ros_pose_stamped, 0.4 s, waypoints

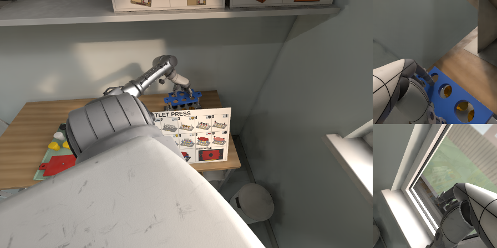R 544 -240 679, 0 0 -100, 100 0 0, 104, tips 9 -10 133, 25 112 135, 7 113 135, -11 113 131. L 455 673 137, 0 0 -100, -83 56 0, 48, tips 11 -6 134, 18 -92 136, 7 -48 68, -11 -47 60. Base. Head 58 53. Camera 95 65 788, 32 51 -80, 84 -54 0
right_pose: {position: {x: 0.5443, y: -0.2396, z: 0.6789}, orientation: {x: -0.707, y: -0.707, z: 0.001, w: 0.001}}
right_gripper: {position: 0.1037}
right_thumb: {thumb_x: 0.0088, thumb_y: -0.0099, thumb_z: 0.1331}
right_index: {index_x: 0.0249, index_y: 0.1123, index_z: 0.1349}
right_middle: {middle_x: 0.0065, middle_y: 0.1127, middle_z: 0.1353}
right_ring: {ring_x: -0.0114, ring_y: 0.1131, ring_z: 0.1313}
left_pose: {position: {x: 0.4549, y: 0.6731, z: 0.1373}, orientation: {x: -0.470, y: 0.883, z: 0.001, w: 0.001}}
left_gripper: {position: 0.0478}
left_thumb: {thumb_x: 0.0113, thumb_y: -0.0061, thumb_z: 0.1339}
left_index: {index_x: 0.0177, index_y: -0.0919, index_z: 0.1355}
left_middle: {middle_x: 0.0066, middle_y: -0.0484, middle_z: 0.0681}
left_ring: {ring_x: -0.0108, ring_y: -0.0468, ring_z: 0.0603}
base: {forward: 0.0000, left: 0.0000, turn_left: 0.000}
head: {pan: 1.006, tilt: 0.921}

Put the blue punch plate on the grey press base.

right_pose: {position: {x: 0.5439, y: -0.2405, z: 0.6789}, orientation: {x: -0.707, y: -0.707, z: 0.000, w: 0.001}}
right_ring: {ring_x: -0.0114, ring_y: 0.1130, ring_z: 0.1314}
left_pose: {position: {x: 0.4554, y: 0.6724, z: 0.1116}, orientation: {x: -0.473, y: 0.881, z: 0.001, w: 0.002}}
left_gripper: {position: 0.0331}
left_thumb: {thumb_x: 0.0143, thumb_y: -0.0456, thumb_z: 0.1279}
left_index: {index_x: 0.0199, index_y: -0.0538, index_z: 0.1276}
left_middle: {middle_x: 0.0066, middle_y: -0.0484, middle_z: 0.0680}
left_ring: {ring_x: -0.0108, ring_y: -0.0469, ring_z: 0.0603}
